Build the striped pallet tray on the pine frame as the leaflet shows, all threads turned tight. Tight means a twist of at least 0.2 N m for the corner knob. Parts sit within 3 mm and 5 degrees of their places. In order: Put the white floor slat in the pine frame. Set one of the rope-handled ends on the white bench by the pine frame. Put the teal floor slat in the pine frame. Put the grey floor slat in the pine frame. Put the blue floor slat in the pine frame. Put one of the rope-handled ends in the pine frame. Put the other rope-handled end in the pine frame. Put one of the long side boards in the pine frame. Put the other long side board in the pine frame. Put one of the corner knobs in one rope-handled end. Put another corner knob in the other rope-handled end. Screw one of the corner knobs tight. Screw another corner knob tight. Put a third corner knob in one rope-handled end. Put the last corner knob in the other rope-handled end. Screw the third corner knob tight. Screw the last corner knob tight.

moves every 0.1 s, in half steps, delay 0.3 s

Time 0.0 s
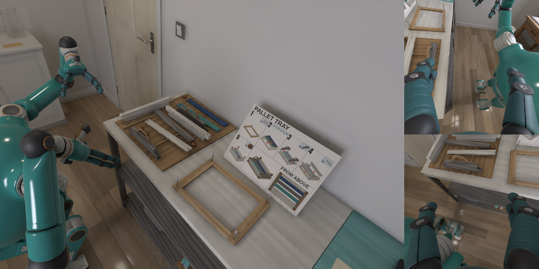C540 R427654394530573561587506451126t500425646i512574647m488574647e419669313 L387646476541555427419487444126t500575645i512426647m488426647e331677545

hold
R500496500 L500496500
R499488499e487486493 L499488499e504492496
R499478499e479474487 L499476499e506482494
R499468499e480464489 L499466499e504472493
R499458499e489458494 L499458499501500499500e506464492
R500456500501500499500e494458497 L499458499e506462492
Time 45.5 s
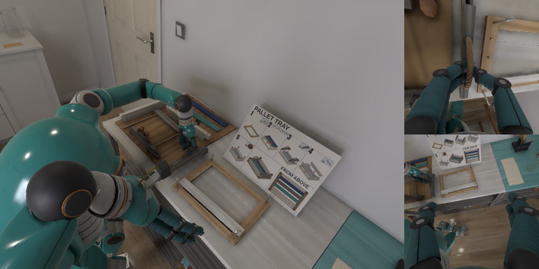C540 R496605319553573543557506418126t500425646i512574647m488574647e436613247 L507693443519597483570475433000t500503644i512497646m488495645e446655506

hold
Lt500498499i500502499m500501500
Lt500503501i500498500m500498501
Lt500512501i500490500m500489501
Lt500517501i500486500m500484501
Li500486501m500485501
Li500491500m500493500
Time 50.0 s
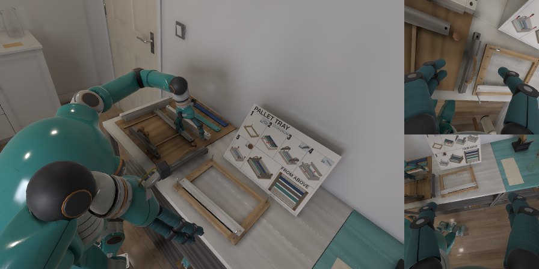C540 R496605319553573543558506418126t500425646i512574647m488574647e436613247 L507675458529596497582473449094t500558646i512447647m488447647e440643510

L504512567500466492500t500491498i500511487m500511487
L505516571499464493500t500491494i500503493m500503493
L505516571496466493500t500491491i500503496m500502496
L505518571494466494500t500489487m500501498
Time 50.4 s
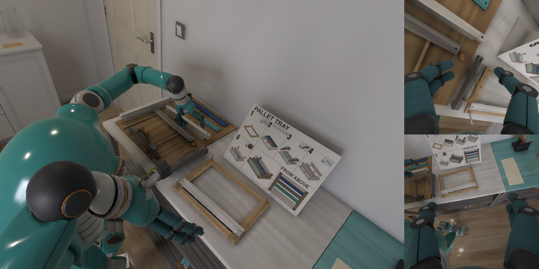C540 R496605319553573543558506418126t500425646i512574647m488574647e436613247 L508676472537592510589468469070t500550646i512463640m488463640e432640514

L505520571494466494500t500490493i500501499m500501499
L505520571494466494500t500496502i500503499m500503499
L505520571493466496500t500502502i500500499m500501500
L506520572490466496500t500500496
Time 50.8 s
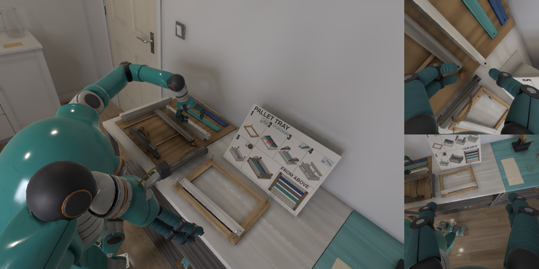C540 R496605319553573543558506418126t500425646i512574647m488574647e436613247 L509679488537591517593463495052t500538637i512469631m488469631e425640516

L506518569489466497500t500499495i500500499
L505518568487466501500t500497498i500503500m500502499
L507518564486470506500t500499498i500500501m500500499
L507518561484472510500t500498499i500502500m500501499
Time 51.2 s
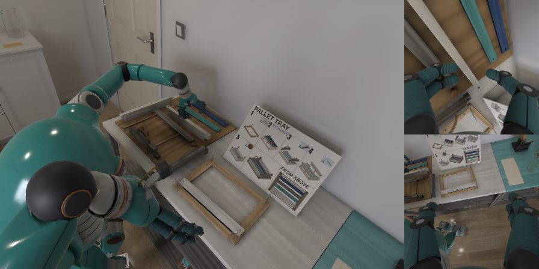C540 R496605319553573543557506418126t500425646i512574647m488574647e436613247 L511684504536591521589460522047t500534635i512470630m488470631e420641517

L507518558483472514500t500500497i500498500m500498500
L505520554481474515500t500500499
L505528551483476517500
L507538547484478518500
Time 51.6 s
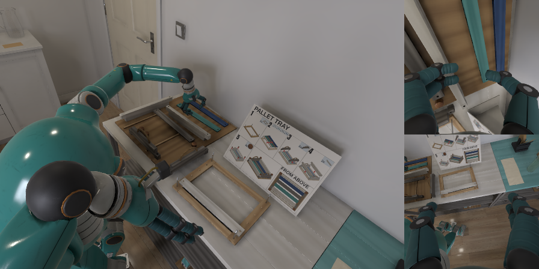C540 R496605319553573543557506418126t500425646i512574647m488574647e436613247 L512689520525595517582470549043t500531631i512471630m488471630e425644516

L505544540486480517500
L504550535487482515500
L504546527491488511500
L503538517496492510500
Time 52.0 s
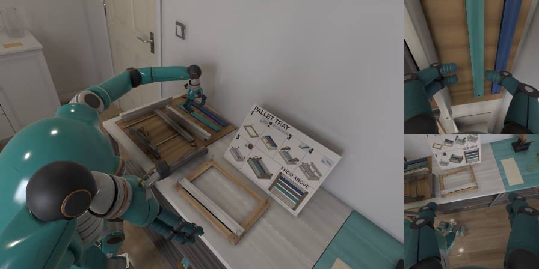C540 R496605319553573543557506418126t500425646i512574647m488574647e436613247 L513695529511599507575487565045t500532630i512469630m488469630e433647513

L500526511
hold
L499504501500498500500
hold
